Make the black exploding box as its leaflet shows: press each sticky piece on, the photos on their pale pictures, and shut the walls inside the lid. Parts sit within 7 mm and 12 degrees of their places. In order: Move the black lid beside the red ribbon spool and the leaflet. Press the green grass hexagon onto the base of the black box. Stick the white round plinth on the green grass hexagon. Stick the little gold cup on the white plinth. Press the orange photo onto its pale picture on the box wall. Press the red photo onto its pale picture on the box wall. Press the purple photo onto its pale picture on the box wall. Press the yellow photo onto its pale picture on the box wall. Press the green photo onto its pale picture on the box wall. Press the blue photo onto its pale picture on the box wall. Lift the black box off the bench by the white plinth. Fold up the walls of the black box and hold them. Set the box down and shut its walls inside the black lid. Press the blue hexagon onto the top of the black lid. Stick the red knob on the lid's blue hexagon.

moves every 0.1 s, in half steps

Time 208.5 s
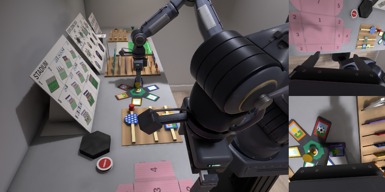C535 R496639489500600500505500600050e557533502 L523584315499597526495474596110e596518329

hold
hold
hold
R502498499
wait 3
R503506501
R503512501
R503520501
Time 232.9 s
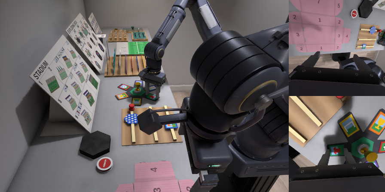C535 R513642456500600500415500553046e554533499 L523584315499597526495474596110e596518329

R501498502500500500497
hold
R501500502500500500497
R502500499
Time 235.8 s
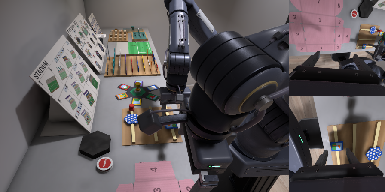C535 R530632402500600501400500492059e537536470 L523584315499596526495474596110e596518329

hold
hold
hold
R502506504
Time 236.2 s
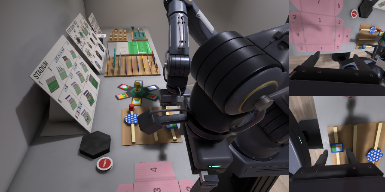C535 R530633401500600500400500492059e536536469 L523584315499596526495474596110e596518329

R502516504
R501528502
R501536502499500498500
R499532503e479522495
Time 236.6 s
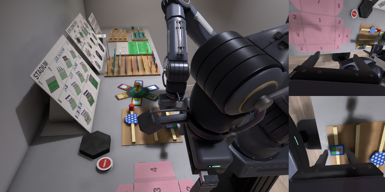C535 R530639402501600500400501492059e534539468 L523584315499596526495474596110e596518329

R499520503500500500497
R501510502
hold
hold
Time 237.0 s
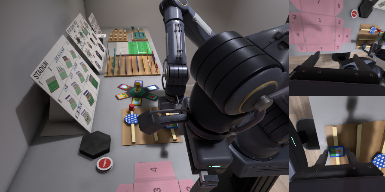C535 R530641402500600500400500492056e532541467 L523584315499596526495474596110e596518329

hold
R501498502500500500497
hold
R503498501498500501497
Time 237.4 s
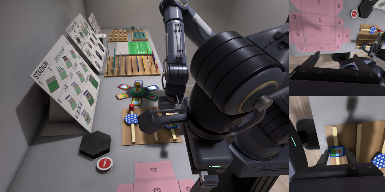C535 R530641402500600500400500492050e532541468 L523584315499596526495474596110e596518329

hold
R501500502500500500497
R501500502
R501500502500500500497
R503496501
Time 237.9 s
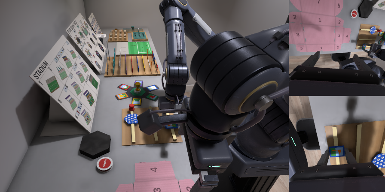C535 R530641402500600500400500492050e532540468 L523584315499596526495474596110e596518329

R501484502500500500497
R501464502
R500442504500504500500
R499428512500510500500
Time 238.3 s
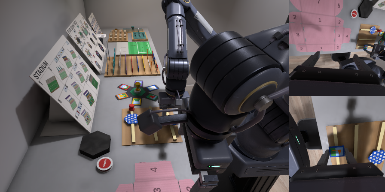C535 R530634402500600500400500493050e535537470 L523584315499596526495474596110e596518329

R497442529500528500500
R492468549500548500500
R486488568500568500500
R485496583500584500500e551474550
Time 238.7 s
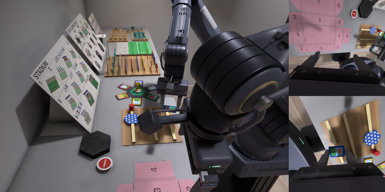C535 R528626411500600500403500525050e545530478 L523584315499596526495474596110e596518329

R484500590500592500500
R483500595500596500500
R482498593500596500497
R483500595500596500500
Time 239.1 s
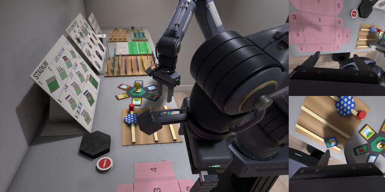C535 R524626430500600499441501580047e558525487 L523584315499596526495474596110e596518329

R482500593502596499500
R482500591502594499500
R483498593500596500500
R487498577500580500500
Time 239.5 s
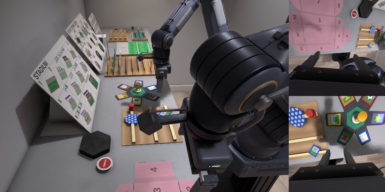C535 R520626450500600499508501600044e568522491 L523584315499596526495474596110e595518329

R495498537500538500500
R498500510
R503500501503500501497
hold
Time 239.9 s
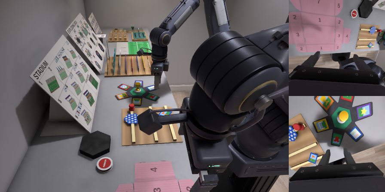C535 R519626454500600500525500597044e570521491 L523584315499596526495474596110e595518329

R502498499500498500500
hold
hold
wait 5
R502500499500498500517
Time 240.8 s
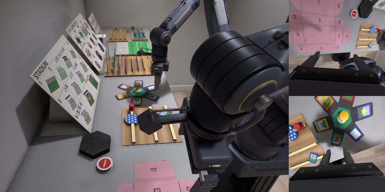C535 R519626454500600500524500597041e570521491 L523584315499597526495474596110e596518329

R503500494499492498500
R504500482498482496500
R508504464496464493500
R512506446492444489500
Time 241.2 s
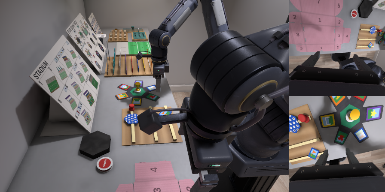C535 R520627449505600498505502600058e567522491 L523584315499597526495474596110e596518329

R514508432490430485500
R516510424489420483500
R517512421489418483500
R516514424490420485500
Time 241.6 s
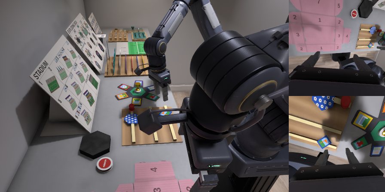C535 R523629433518598497451512586058e553528488 L523584315499597526495474596110e596518329

R515518433491430487500
R514524445492440489500e431546473
R509520466495460491500
R504512482497478495500
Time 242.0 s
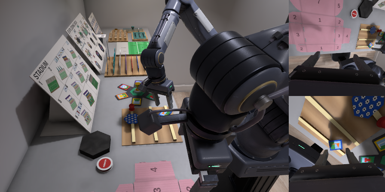C535 R525634423527596501424520561058e540537483 L523584315499597526495474596110e596518329

R503504494
hold
hold
hold
hold
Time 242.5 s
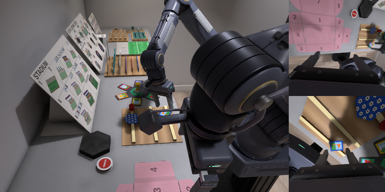C535 R525634422527596501423521560058e538537482 L523584315499596526495474596110e596518329

R503506501
R505512502498498501500
R510524502
R510530502
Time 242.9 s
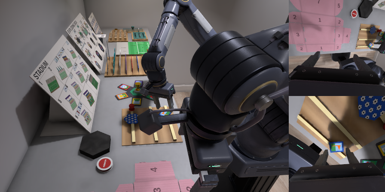C535 R526638422527596501422521559058e538538482 L523584315499596526495474596110e596518329

R510526502499500498500
R507516501
hold
R503502501
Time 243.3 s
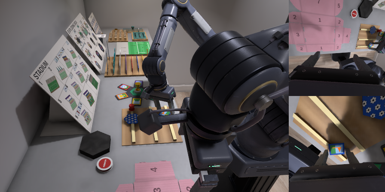C535 R527641422527596501422522559058e536540481 L523584315499596526495474596110e596518329

R501500502498500501497
hold
R501500502500500500497
hold
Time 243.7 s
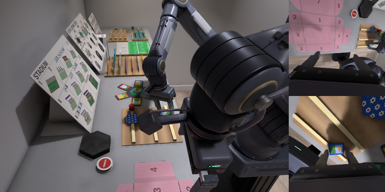C535 R527641422527596500422522559054e536540482 L523584315499596526495474596110e596518329

R503500501500500500497
hold
R503498501500498500497
hold
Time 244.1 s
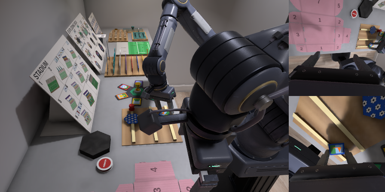C535 R527641422527596501422522558050e536540481 L523584315499596526495474596110e596518329

R501500502500500500497
R501500502
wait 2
R503482501500500500497
R501464502
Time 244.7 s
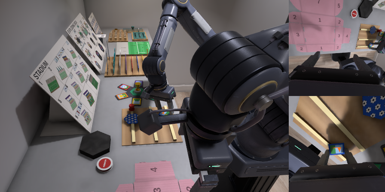C535 R527640422527596501422522559050e536539482 L523584315499596526495474596110e596518329

R500442504500504500500
R499428512500512500500
R497442524498528501500
R494468540500548500500
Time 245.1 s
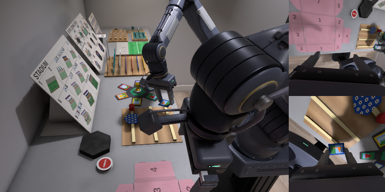C535 R527627424527596497428522566050e545533486 L523584315499596526495474596110e596518329

R489488560500568500500
R485496574500584500500e566476547
R483500579500592500500
R482500582500596500500
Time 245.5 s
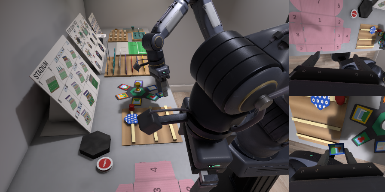C535 R523626439521596483476522595050e559527494 L523584315499596526495474596110e596518329

R480500581500596500500
R480500583500594500500
R479500584500592500500
R479500584500594500500
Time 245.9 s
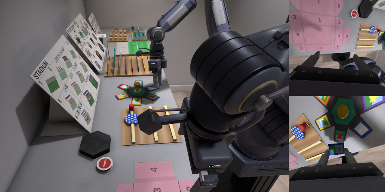C535 R519626456506596473542522588050e573522497 L523584315499596526495474596110e595518329

R480502581502590499500
R483510575508580498500
R488530563520562496500
R495550546531538490500
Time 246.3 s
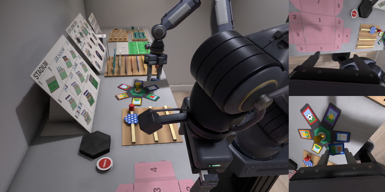C535 R515629472493598480584516551050e577521496 L523584315499597526495474596110e595518329

R501552527532518488500
R503544514527506488500
R503526505517500493500
hold
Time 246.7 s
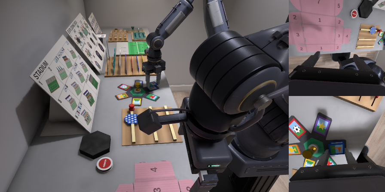C535 R515639475500600499589501546050e567524494 L523584315499597526495474596110e596518329

hold
R503498501500500500500
hold
hold
R502506499
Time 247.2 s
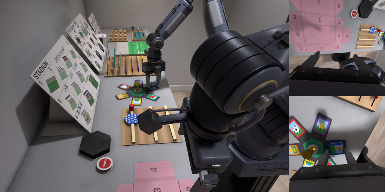C535 R515639476500600500589500546050e566524494 L523584315499597526495474596110e596518329

R504512500
R504520500
R505524502502502499500e483512507
R504518500
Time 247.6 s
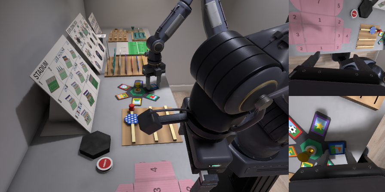C535 R516643475500600500589500546050e564525494 L523584315499597526495474596110e596518329

R503508501500500500508
hold
hold
hold
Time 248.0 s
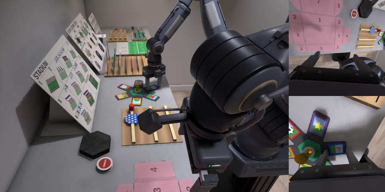C535 R516644476500600500589500546058e563526495 L523584315499597526495474596110e596518329

hold
R503492501
R501486502
R498488508
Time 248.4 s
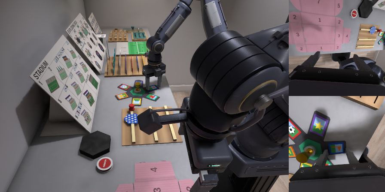C535 R516642476500600500589500546058e564525495 L523584315499597526495474596110e596518329

R494494514
R498498513
R500500504
hold
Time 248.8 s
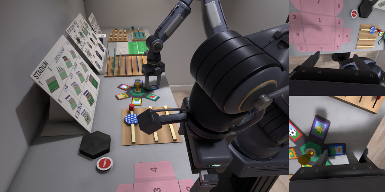C535 R515642477500600500589500546058e565525495 L523584315499597526495474596110e596518329

R501500502501502502497
R501498502
R502498499500500500500
hold
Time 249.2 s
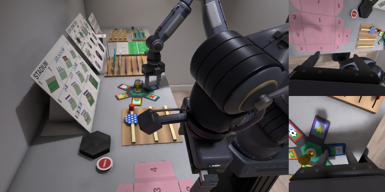C535 R515642478500600500589500545055e565525495 L523584315499597526495474596110e596518329

R502500499500500500497
hold
R501498502500500500497
R501498502
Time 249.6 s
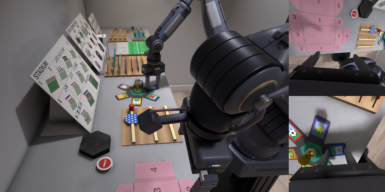C535 R515642478500600500589500545049e564525495 L523584315499597526495474596110e596518329

R503498501500500500497
hold
R502500499500500500497
R500500500
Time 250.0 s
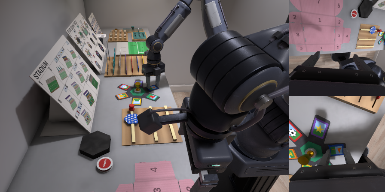C535 R515642477500600500589500545043e564525495 L523584315499597526495474596110e596518329

R501500502500500500497
hold
R503500501500500500497
R502504499
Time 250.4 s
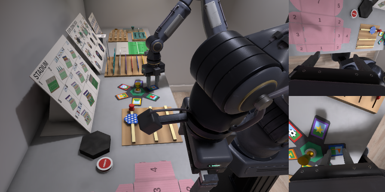C535 R515642478500600500589500545037e564525495 L523584315499597526495474596110e596518329

R502508499
R500512500
R500510500
R503508501
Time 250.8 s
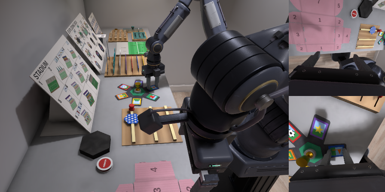C535 R515644478500600500589500545036e563526495 L523584315499597526495474596110e596518329

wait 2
R503508501500500500500
hold
R503506501
R503492501
R500472500 L502498504
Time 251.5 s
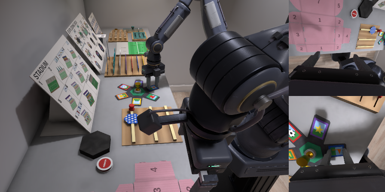C535 R515643478500600500589500545037e563526495 L523584315499597526495474596110e595518329

R496438500 L501498515
R489418501 L500498530504500500500
R469428501494500497500 L497500558507500501500
R444454498485500492514 L492502588512500501460
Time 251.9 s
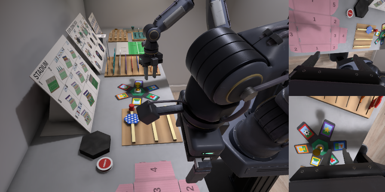C535 R510628477501600497589500545037e571522494 L522584324499596529495471595110e596518330

R424482493466498482500 L487502613514500501460
R415500489447498473500 L487502625516500501460
R429510486432500466500e391598560 L489502633516500501500
R456512485427500464500e406612566 L489502633517500502500
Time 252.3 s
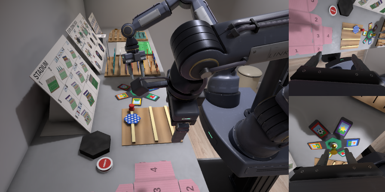C535 R494628475521589460589499546051e553535502 L519585350499592540495460592092e597517331

R481510490437500470500 L490500634517500502460
R495508491457500478500 L489500633517500502460
R503502494477500487500 L488502631517500502460
R503500496491500496500 L489502628519500501463
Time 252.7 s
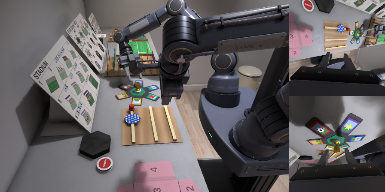C535 R493629474533571438589500546051e543551510 L516585378497586550496450586037e593517331

L488502631519500501500
L487500629517500502500
L487502629517498502500
L487502629517498502500
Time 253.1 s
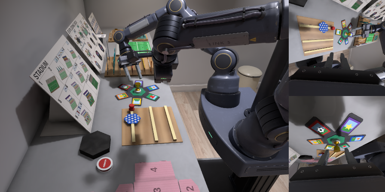C535 R493629474533571437589500546051e543551510 L513586405497580560496440580022e583518333

L487500629517500502500
L487500625517500502500
L486500611514500501500
L490498587512500501500
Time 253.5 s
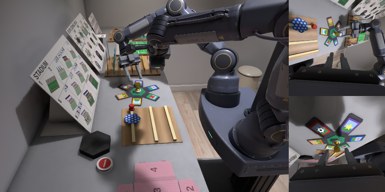C535 R493629474533571437589500546051e543551510 L511586430497573568496432573022e570520339

L493498560510500502500
L498500530
L499498512
hold
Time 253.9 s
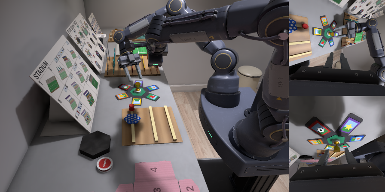C535 R493629474533571437589500546051e543551510 L510586437496571570496430571022e566521343

hold
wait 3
R503498496 L502500495
hold
R503498496 L502498495
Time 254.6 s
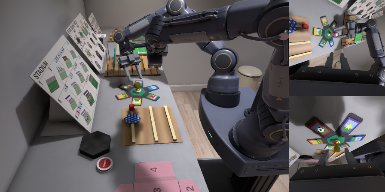C535 R493629473533571437589500546051e543551510 L510586436496571570496430571022e566521342

L503498496
hold
hold
R504504495
R507510492
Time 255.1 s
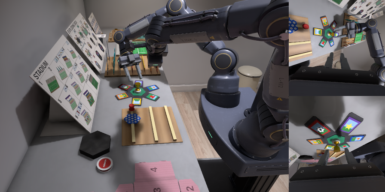C535 R493630473533571437589500546051e543551510 L510586436496571570496430571022e566521342

R509522484
R512532476500502500500
R515538472
R515538472
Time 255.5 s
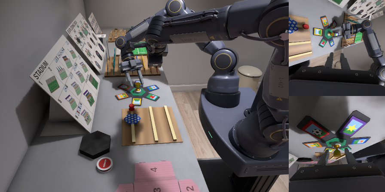C535 R495636469532571437589500545051e542552510 L510586436496571570496430571022e566521342

R511528478
R509518486
hold
hold
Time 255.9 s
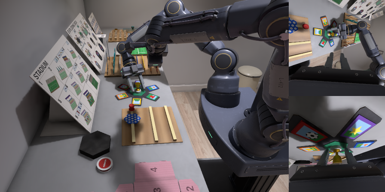C535 R497641466532571437589500545051e541553510 L510586436496571570496430571022e566521342

R502498499500500500493
hold
hold
hold
R501498497500500500493
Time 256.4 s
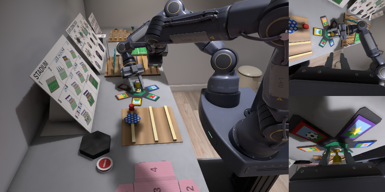C535 R497641466532571437589500545044e541553510 L510586436496571570496430571022e566521342

hold
R502498499500500500493
hold
hold
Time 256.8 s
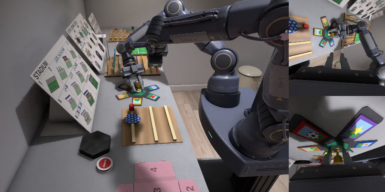C535 R496641466532570437589500545034e541553510 L510586436496571570496430571022e566521342

R502500499
R502502499501500502493
R502504499501500502504
R502506499
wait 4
R502496499
R502482499
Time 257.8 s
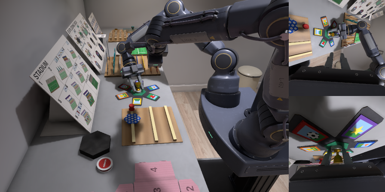C535 R496641466532571437589500545034e541553510 L510586436496571570496430571022e566521342

R503468496
R503462496
R502472499
hold
